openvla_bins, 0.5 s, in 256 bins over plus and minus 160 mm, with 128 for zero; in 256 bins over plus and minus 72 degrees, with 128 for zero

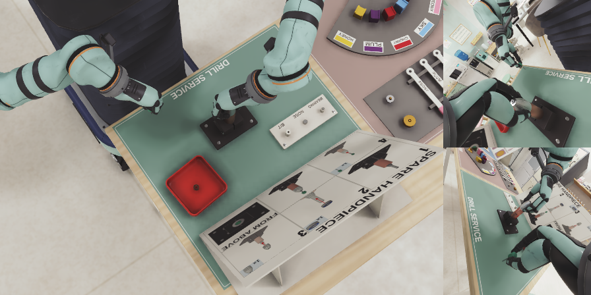R -149 -84 1237, 4 31 95, 93 33 -15, 2, tips 12 29 104, 13 48 105, 6 38 53. L 18 -76 1210, -2 30 95, 96 -26 10, 15, tips 17 -24 104, 19 -55 106, 4 -49 104. Base. Camera 1234, 1 -30 -95

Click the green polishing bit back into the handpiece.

128 128 128 128 128 128 0 128 128 128 128 128 128 128 128 128 126 129 127 127 148 194 0 126 129 128 128 128 128 128 125 130 128 128 128
